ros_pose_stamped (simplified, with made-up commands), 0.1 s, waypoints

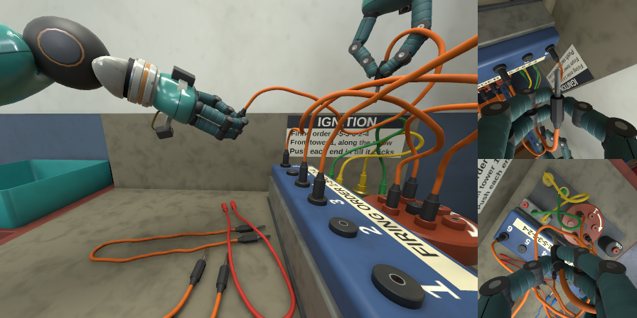R 487 -278 1164, 1 0 -100, -82 -58 -1, 3, tips 0 -13 145, 12 8 146, -12 8 147. L 525 -27 1072, 42 -85 -32, 81 19 56, 9, tips 0 13 144, 12 -13 146, -12 -12 146. Base. Head -4 13. Camera 201 -7 1072, 97 -7 -23, -7 -100 0
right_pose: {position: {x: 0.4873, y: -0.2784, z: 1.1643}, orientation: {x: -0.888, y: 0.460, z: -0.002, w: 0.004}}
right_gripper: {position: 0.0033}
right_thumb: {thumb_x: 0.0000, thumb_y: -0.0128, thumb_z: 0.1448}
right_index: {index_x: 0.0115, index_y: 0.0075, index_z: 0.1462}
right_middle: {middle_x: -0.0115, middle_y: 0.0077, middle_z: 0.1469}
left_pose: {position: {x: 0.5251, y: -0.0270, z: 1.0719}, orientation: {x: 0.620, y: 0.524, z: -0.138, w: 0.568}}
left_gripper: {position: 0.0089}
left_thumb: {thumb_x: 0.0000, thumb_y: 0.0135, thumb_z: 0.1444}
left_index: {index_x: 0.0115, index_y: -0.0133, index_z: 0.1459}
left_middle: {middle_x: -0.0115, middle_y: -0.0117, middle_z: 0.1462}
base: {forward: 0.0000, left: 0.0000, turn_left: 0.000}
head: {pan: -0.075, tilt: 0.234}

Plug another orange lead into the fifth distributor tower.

right_pose: {position: {x: 0.4639, y: -0.3214, z: 1.1618}, orientation: {x: -0.825, y: 0.565, z: -0.001, w: -0.001}}
right_gripper: {position: 0.0000}
right_thumb: {thumb_x: 0.0000, thumb_y: 0.0048, thumb_z: 0.1361}
right_index: {index_x: 0.0115, index_y: -0.0065, index_z: 0.1397}
right_middle: {middle_x: -0.0115, middle_y: -0.0081, middle_z: 0.1396}
left_pose: {position: {x: 0.5297, y: -0.0440, z: 1.0831}, orientation: {x: 0.580, y: 0.452, z: -0.130, w: 0.665}}
left_gripper: {position: 0.0000}
left_thumb: {thumb_x: 0.0000, thumb_y: 0.0014, thumb_z: 0.1387}
left_index: {index_x: 0.0115, index_y: -0.0040, index_z: 0.1419}
left_middle: {middle_x: -0.0115, middle_y: -0.0022, middle_z: 0.1423}
